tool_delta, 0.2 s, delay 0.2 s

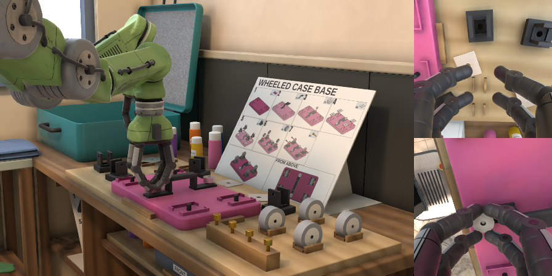R -119 331 1216, 0 100 0, 92 0 40, 0, tips 19 -7 147, 18 8 147, -18 9 147, -18 -9 147. L -172 269 1492, 0 100 0, -54 0 84, 24, tips 19 20 146, 18 -20 147, -18 -20 147, -18 20 147. Base. Camera 404, 0 19 98, 100 0 0

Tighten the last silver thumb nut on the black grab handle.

R500500500500500527500t500526485i500465478m500464478r500534479 L500500500500500500501t500501500i500499500m500500500r500500500 B500500500
